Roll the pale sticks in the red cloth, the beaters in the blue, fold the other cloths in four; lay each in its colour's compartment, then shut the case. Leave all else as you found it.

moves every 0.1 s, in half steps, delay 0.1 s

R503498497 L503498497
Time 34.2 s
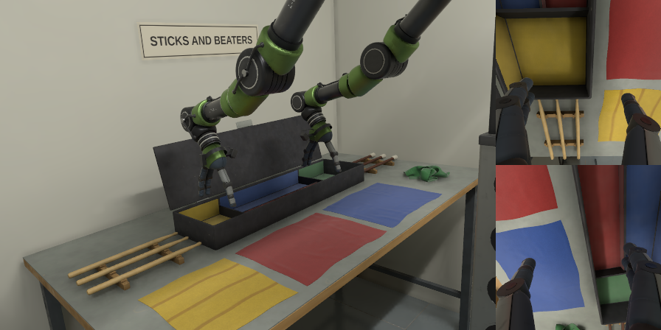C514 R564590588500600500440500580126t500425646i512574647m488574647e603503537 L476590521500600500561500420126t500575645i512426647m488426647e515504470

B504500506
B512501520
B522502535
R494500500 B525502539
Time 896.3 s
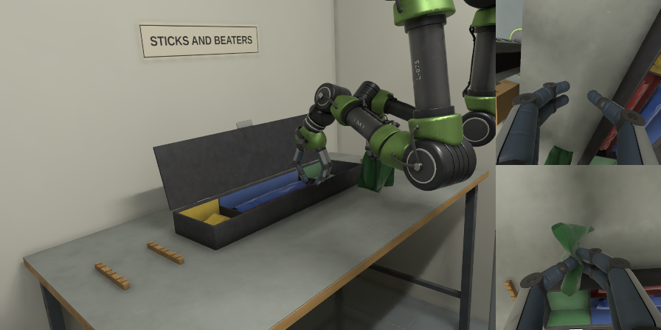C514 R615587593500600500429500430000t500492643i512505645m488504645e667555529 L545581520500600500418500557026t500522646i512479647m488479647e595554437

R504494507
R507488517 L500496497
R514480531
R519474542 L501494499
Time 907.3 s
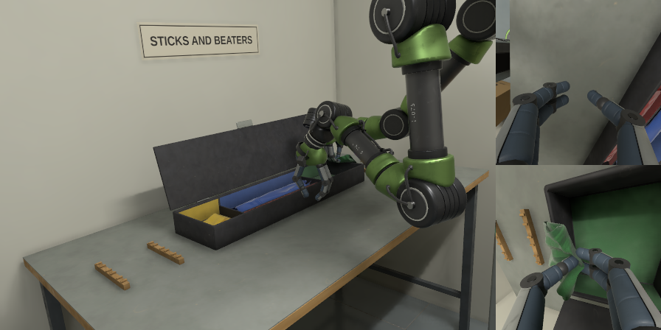C514 R592603656525594523431534436000t500492643i512505645m488504645e627555569 L545593520500600500418500557026t500522646i512479647m488479647e593574440

R483516481504500496500
R483516481504500496500
R481516482504500496500
R481514482
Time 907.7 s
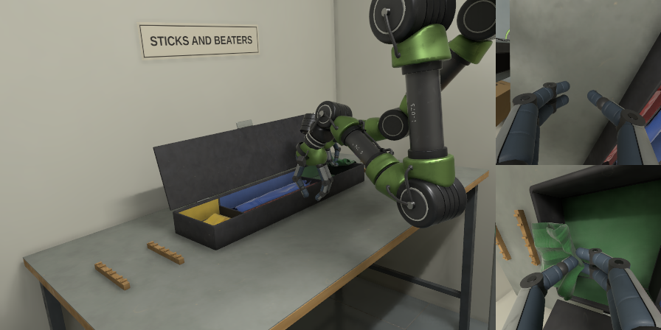C514 R589606653527593526432537437000t500492643i512505645m488504645e625554568 L545593520500600500418500557026t500522646i512479647m488479647e593574440

R484514482503500497500
R484514482503500497500
R484516482
R484516482503500497500
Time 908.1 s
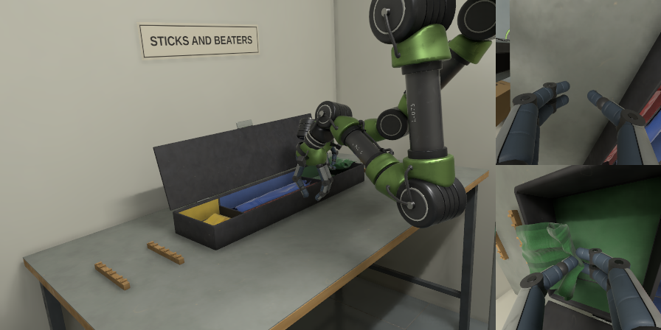C514 R586608650528592527433539437000t500492643i512505645m488504645e623554567 L545593520500600500418500557026t500522646i512479647m488479647e593574440

R484516482
R484514482503500497500
R487512485
R491508490
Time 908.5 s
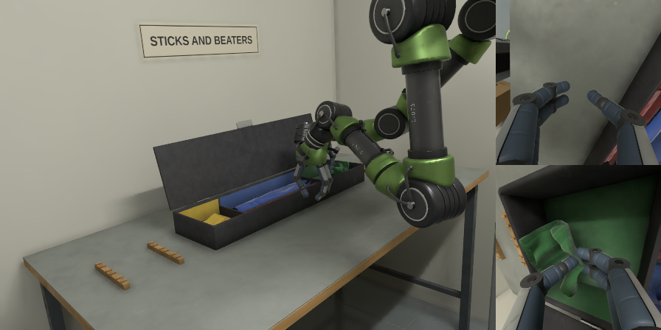C514 R583611647530591529433542438000t500492643i512505645m488504645e620552566 L545593520500600500418500557026t500522646i512479647m488479647e593574440

hold
R499500496
hold
hold
hold
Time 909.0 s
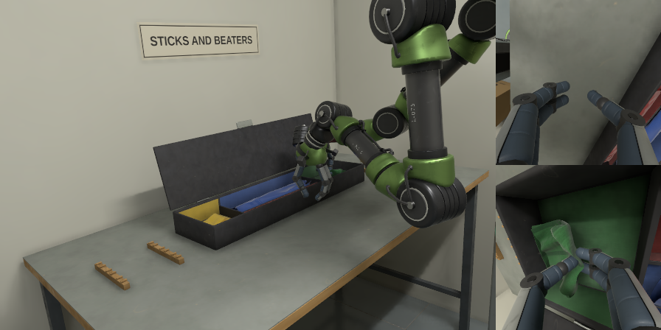C514 R582612646530591529434542438000t500492643i512505645m488504645e620552566 L545593520500600500418500557026t500522646i512479647m488479647e593574440

hold
hold
hold
R503498500
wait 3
R500500497501500499500
R498502494
R494504490
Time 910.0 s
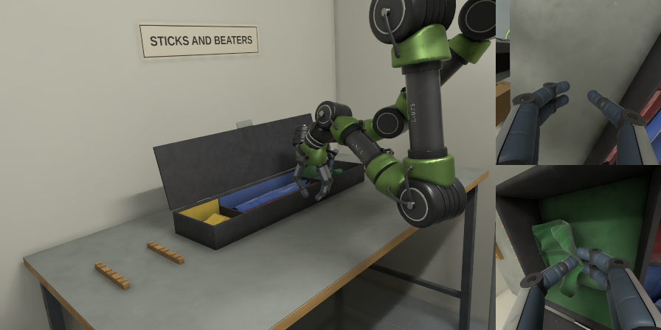C514 R582613646531591529434542438000t500492643i512505645m488504645e619552566 L545593520500600500418500557026t500522646i512479647m488479647e593574440

R489506488504498499500
R489506488
R491508487504498499500
R491508487504500499500
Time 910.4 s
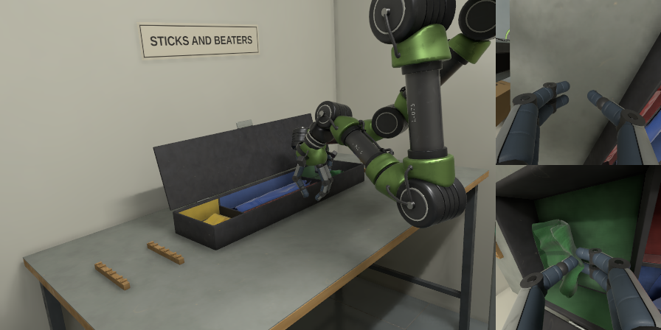C514 R580614645531590531434544439000t500492643i512505645m488504645e618552566 L545593520500600500418500557026t500522646i512479647m488479647e593574440

R490508485
R488506487504500499500
R489506488504498499500
R491504490
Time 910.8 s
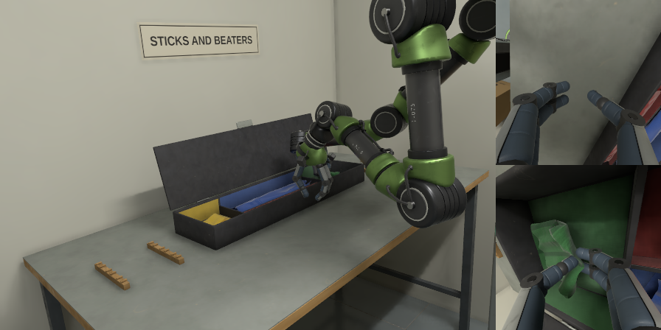C514 R578615642532589533435546440000t500492643i512505645m488504645e616551564 L545593520500600500418500557026t500522646i512479647m488479647e593574440

R495504491
hold
R499500496
hold
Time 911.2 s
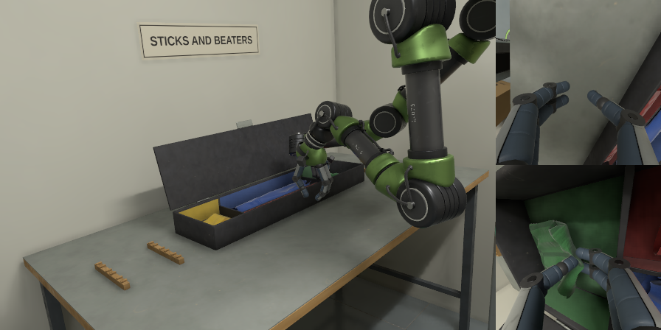C514 R577616641532588535435547440000t500492643i512505645m488504645e616551564 L545593520500600500418500557026t500522646i512479647m488479647e593574440

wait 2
R500498497496500504500
R496496496493500507500
R495496494488502511500
R495496494488502511500
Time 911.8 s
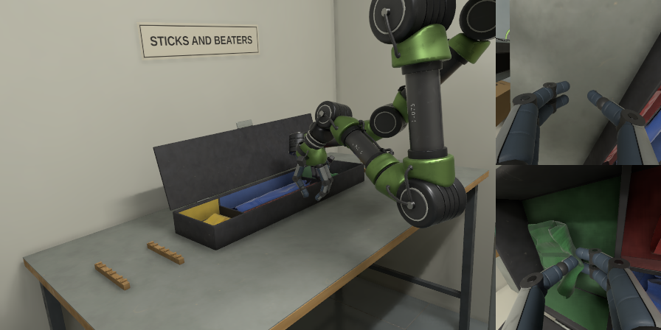C514 R576616641530590533435544439000t500492643i512505645m488504645e616551564 L545593520500600500418500557026t500522646i512479647m488479647e593574440

R498496494
R502498496496500504500
hold
hold
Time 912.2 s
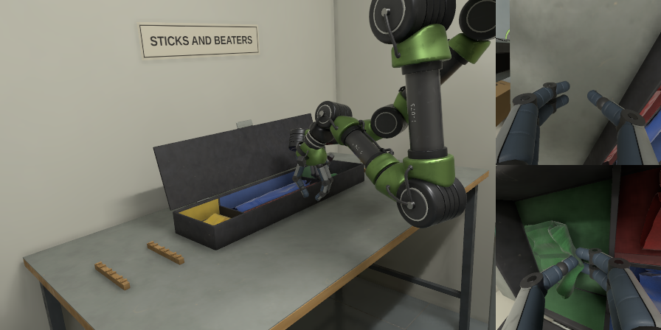C514 R575616640526593527432538437000t500492643i512505645m488504645e617552564 L545593520500600500418500557026t500522646i512479647m488479647e593574440

R501498499
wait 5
R503498500
Rt500515492i500489494m500489494
R504496502499500501500t500500499i500503499m500503499
R507496502t500488502i500514501m500515501
R507494502497500503500t500485503i500516502m500517502
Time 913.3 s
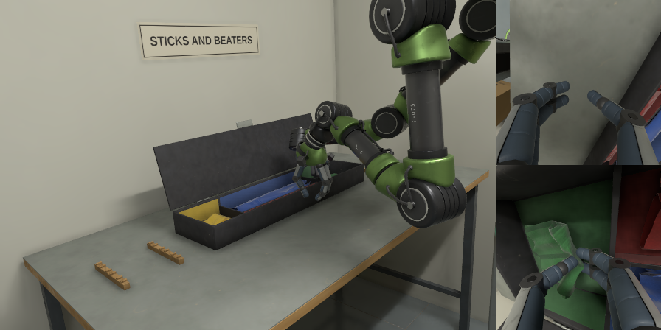C514 R575616640525593527432537437000t500491642i512507645m488506645e618552565 L545593520500600500418500557026t500522646i512479647m488479647e593574440

R507496502t500486503i500517502m500515502
R504496502t500494502i500515502m500512502
R503496500499500501500i500513501m500510501
Ri500511501m500508501
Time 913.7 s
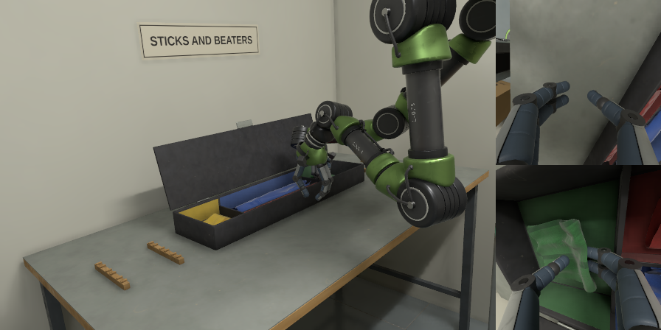C514 R577615642525593526432535436024t500477645i512518646m488518646e619552565 L545593520500600500418500557026t500522646i512479647m488479647e593574440

R500496497499500501500t500501500
Ri500508501
hold
hold
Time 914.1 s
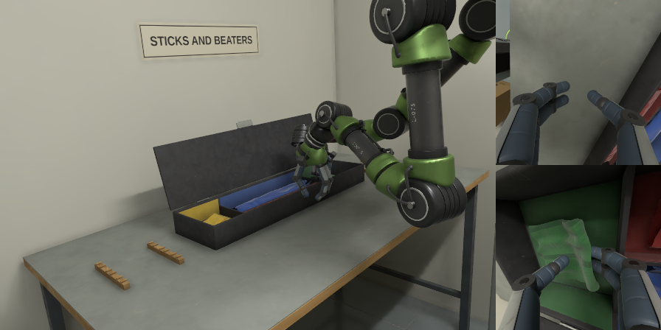C514 R577615642524594525431534436028t500478646i512523646m488523647e619553565 L545593520500600500418500557026t500522646i512479647m488479647e593574440

R498496494499500501500i500506502m500502501
R498494494497500505500
R499490496494500508500i500505502
R499486496491500511500i500504501m500501500
R497484497488500511500i500503500m500499499
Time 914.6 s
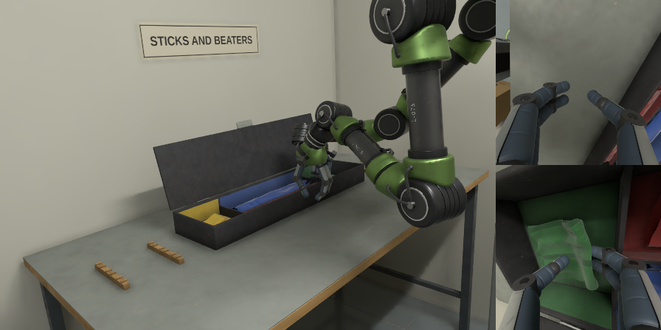C514 R577614642522595523431532435029t500478646i512524647m488524647e620553565 L545593520500600500418500557026t500522646i512479647m488479647e593574440

R495484494488500511500i500501500m500497499
R493486493488500511500i500496499
R492488491488500511500i500495499m500498500
R494490490490500509500i500495499m500498500
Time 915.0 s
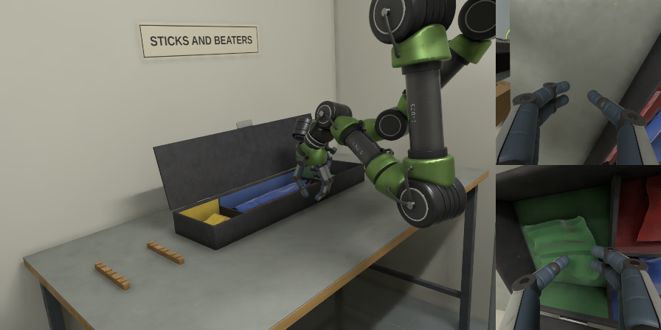C514 R576612641515598516429521433029t500478646i512525647m488522647e622554566 L545593520500600500418500557026t500522646i512479647m488479647e593574440

R494488490490500509500
R494486490490500509500
R492482491489500512500
R492482491489500512500
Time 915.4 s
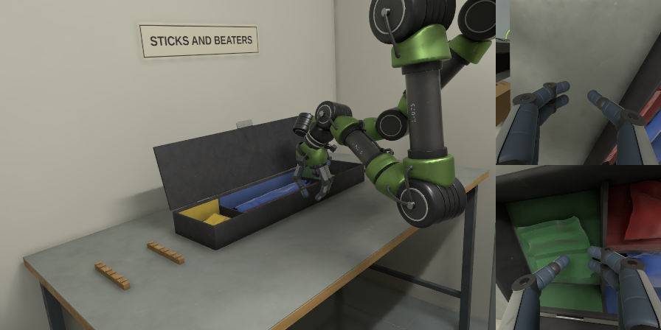C514 R574610639509599509428513432026t500478646i512522647m488521647e623554566 L545593520500600500418500557026t500522646i512479647m488479647e593574440

R492480491491500511500
R495484491493500507500
R495486494494500505500
hold
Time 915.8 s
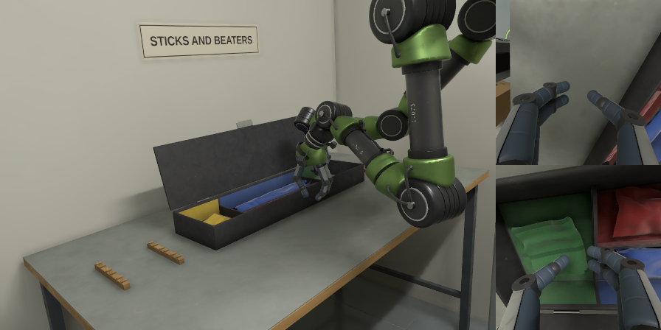C514 R573607638504600504427506432026t500478646i512522647m488521647e623554567 L545593520500600500418500557026t500522646i512479647m488479647e593574440

hold
hold
hold
R501494499 L501496499
R501482499e499484501 L501484499e499486501
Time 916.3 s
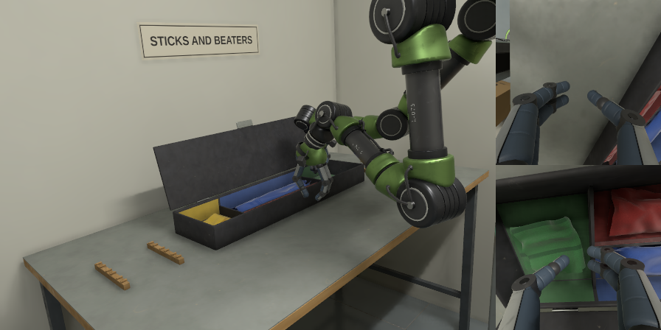C514 R572606637503600503427504432026t500478646i512522647m488521647e623554567 L545593520500600500418500557026t500522646i512479647m488479647e593574440

R501464499e499466501 L501466499e500468503
R501446499e499452501 L501446499e498452504
R502434496e499446501 L501434499e497448508
R502438496e499446501 L501438499e497448505
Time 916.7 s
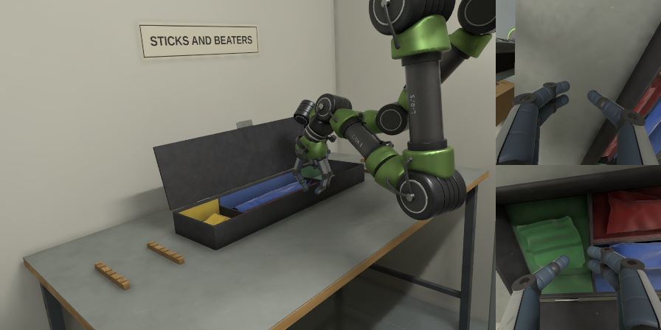C514 R572600637503600503427504432026t500478646i512522647m488521647e623550567 L545587520500600500418500557026t500522646i512479647m488479647e593570440

R501442499e499446501 L501442499e498448504
R501450499e499446501 L501448499e499448501
R501448499e500446503 L501448499e499448501
R501450499e499446501 L501450499e500448500
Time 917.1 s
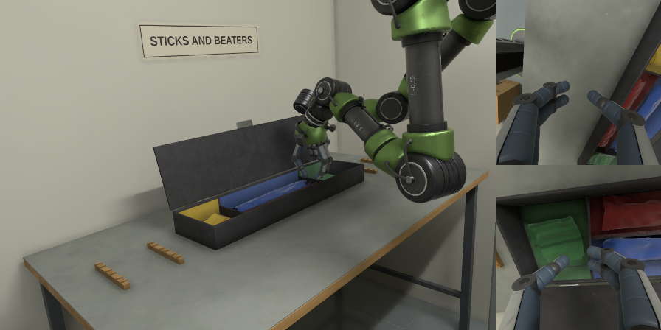C514 R572589637503600503427504432026t500478646i512522647m488521647e623539567 L545576520500600500418500557026t500522646i512479647m488479647e593559441

R501458499e499446501 L501458499e502448496
R501474499e499460501 Le502462496
hold
R501496499
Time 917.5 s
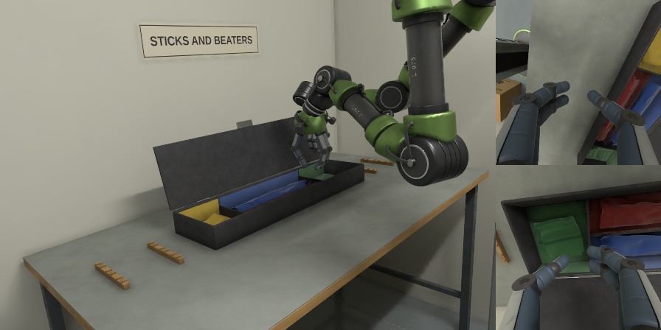C514 R572584637503600503427504432026t500478646i512522647m488521647e623532567 L545570520500600500418500557026t500522646i512479647m488479647e593552440

L501498499
hold
hold
R506496495499498501500 L496488511501500501500t500503500i500497500m500497500
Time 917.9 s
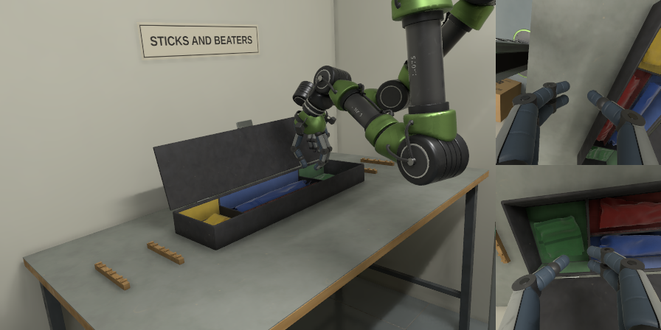C514 R572584637503600503427504432026t500478646i512522647m488521647e623532567 L545570520500600500418500557026t500522646i512479647m488479647e593552440

R510494491499496501500 L491478526t500505500i500495500m500495500
R516492485499494501500 L484462549503502503500
R519490483499492501500 L479452564504504504500
R522488480499490501500 L474446574504506504500m500499500
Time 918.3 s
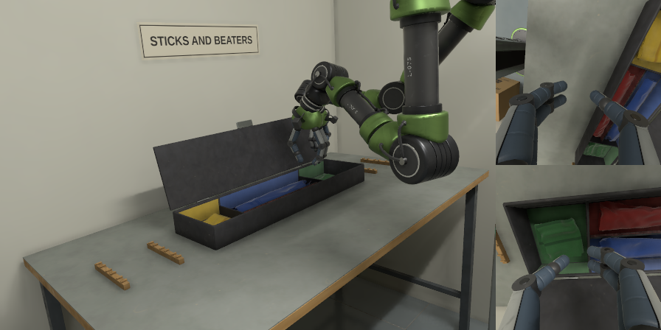C514 R574583635502600502429503429026t500478646i512522647m488521647e625534565 L543565527499600501419498558035t500527646i512475647m488474647e589553448

R524486479499490501500 L473444578504504504500
R525488477499490501500 L473442578504504504500
R525488477499490501500 L474442576504504504500
R527490476499488501500 L474442576504504504500
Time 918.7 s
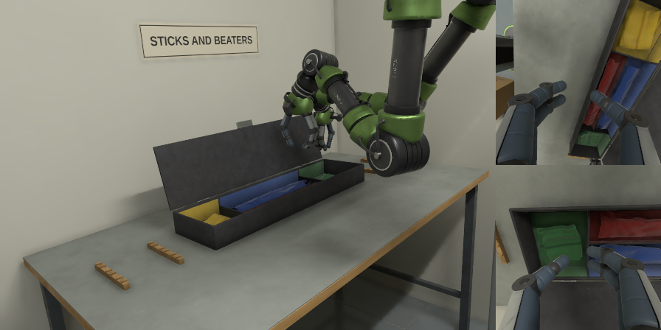C514 R578581632501600501434501425026t500478646i512522647m488521647e630538561 L538556541496600503420495560036t500527646i512474647m488474647e582552464

R526490475499488501500 L474442576504504504500
R527492473499488501500 L473442578507504505500
R527492473499488501500 L471442576507506505500
R529494472499486501500 L471444576
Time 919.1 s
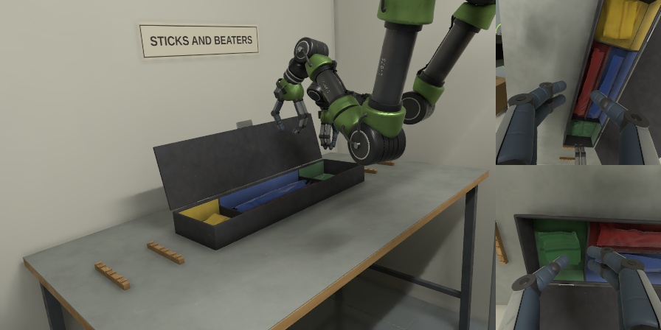C514 R582580628500600501438501421026t500478646i512522647m488521647e634541558 L533548553494600506422492562036t500527646i512474647m488474647e577550476

R529496469499486501500 L473446575504504504500
R530500465500484500500 L474452576504504504500
R530500465500484500500 L474456576504506504500
R532502464500484500500 L471462576504506504500
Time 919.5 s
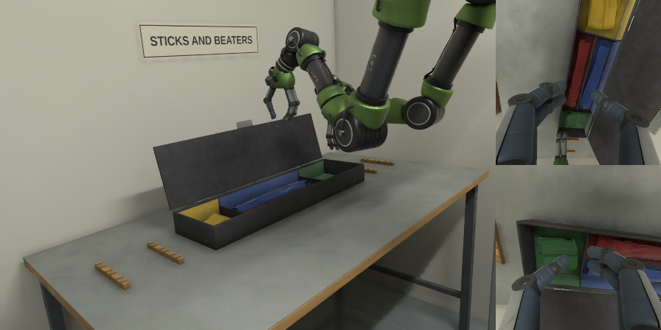C514 R587580623500600500447500415026t500478646i512522647m488521647e641546552 L528538568492599508424489564036t500527646i512474647m488474647e571542493

R532502464500486500500 L471466576503506503500
R532504464500484500500 L471474573503504503500
R530504465500484500500 L473478575503504503500
R530504465500484500500 L473482572503504503500
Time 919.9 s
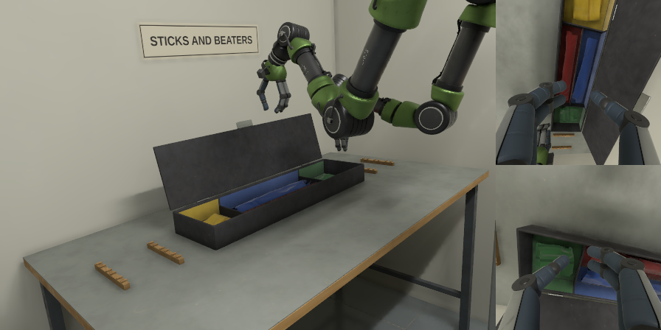C514 R592580618499600500454500411026t500478646i512522647m488521647e646548548 L523534580491599509426487566036t500527646i512474647m488474647e567537501

R532504464500484500500 L473484572501506501500
R532504464500484500500 L473488572501506501500
R532504464500484500500 L472492571501506501500
R531502462500484500500 L473494569501506501500
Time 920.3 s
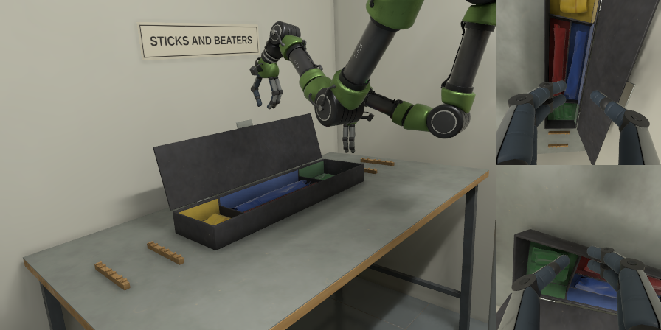C514 R597581612499600500463500407026t500478646i512522647m488521647e652551542 L518531593490599509428487568036t500527646i512474647m488474647e564530510

R529502464500484500500 L473494569
R530504465500484500500 L473494569501506501500
R532504464500484500500 L472494568
R532504464500484500500 L472498562501504501500
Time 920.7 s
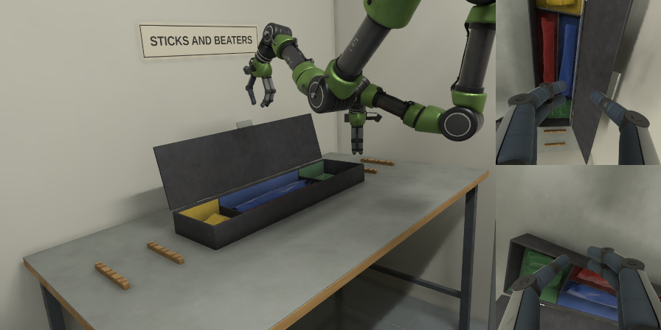C514 R603582605499600500473500404026t500478646i512522647m488521647e661552534 L513531607490599509431486571036t500527646i512474647m488474647e560520519

R531504462500484500500 L474500555503504500500
R531504462500486500500 L475506547
R531504462500484500500 L474510539
R530504465500484500500 L474512534
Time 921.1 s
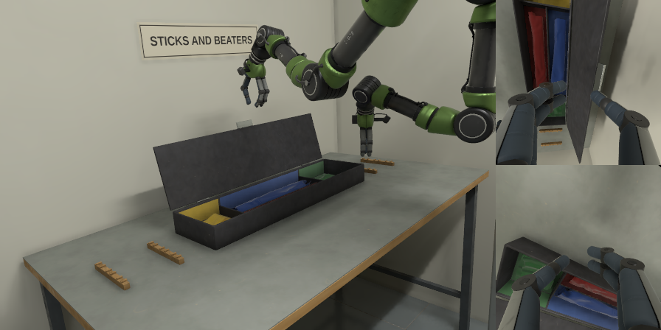C514 R608583600499600500480500402026t500478646i512522647m488521647e666553529 L509531615490599510432486572036t500527646i512474647m488474647e557514523

R530504465500484500500 L476514530
R530504465500484500500 L477514526
R531504462500484500500 L479514524
R531504462500484500500 L479514524500500500500
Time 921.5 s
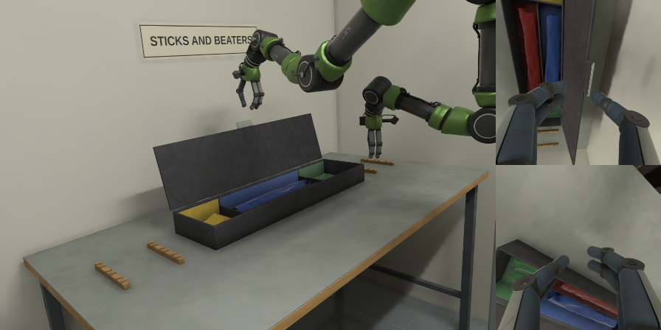C514 R613584594499600500491500400026t500478646i512522647m488521647e675553522 L504535621491599510432486572036t500527646i512474647m488474647e555507527

R532504464500484500500 L479512524
R532504464500484500500 L477514523
R530504465500484500500 L477514523
R526502469500488500500 L481512517
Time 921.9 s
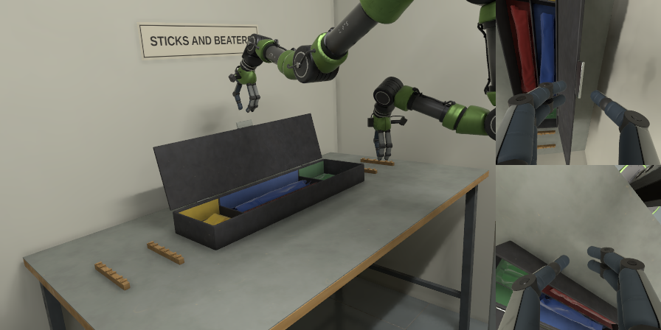C514 R619585588500600500501500400026t500478646i512522647m488521647e683551515 L500537626491599510432487572036t500527646i512474647m488474647e552500530

R518502476500490500500 L485508513
R511500485
hold
hold
